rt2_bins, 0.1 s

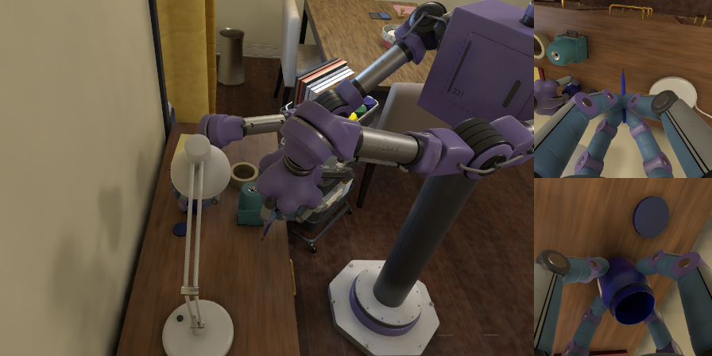R 790 -401 37, 33 -6 -94, 52 -82 24, 55, tips 0 -38 179, 37 0 179, -1 37 179, -38 -1 179. L 755 -32 318, -4 -28 -96, -33 91 -25, 1, tips 0 11 179, 10 0 178, 0 -9 178, -11 0 179. Camera 1130 386 926, -47 -57 -68, -82 57 8

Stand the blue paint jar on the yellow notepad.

0 128 128 132 128 128 128 202 128 128 128 128 128 128 128 128 128 128 128 128 128 128 128 128 128 128 255 128 128 128 128 128 128 128 128 128 128 128 128
